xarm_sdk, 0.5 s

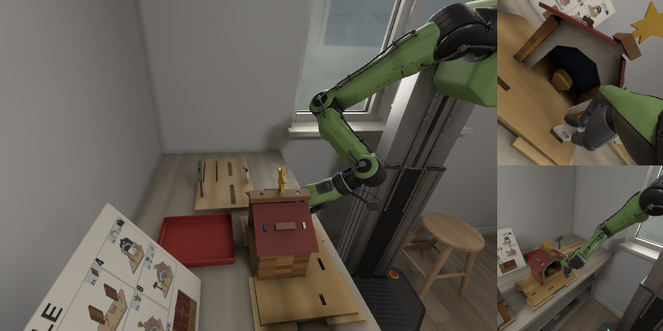R 202 -482 74, -35 -13 -93, 16 -98 8, 0, tips 15 36 125, 16 54 126, 6 44 66, -10 42 59. Base. Camera 732 -658 536, -87 -1 -50, -3 100 4
arm.set_servo_cartesian([202.4, -481.7, 74.3, 175.2, 21.1, 7.3])
arm.set_gripper_position(0)
arm.move_thumb(15.2, 35.6, 124.6)
arm.move_index(16.1, 54.3, 126.3)
arm.move_middle(6.4, 44.3, 66.1)
arm.move_ring(-9.8, 42.1, 58.9)
base.move(0.0, 0.0, 0.0)

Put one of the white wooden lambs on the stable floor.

arm.set_servo_cartesian([199.7, -480.9, 67.1, 175.3, 18.4, 7.3])
arm.move_thumb(16.5, 42.4, 122.6)
arm.move_index(17.2, 46.9, 124.1)
arm.move_middle(6.4, 44.3, 66.9)
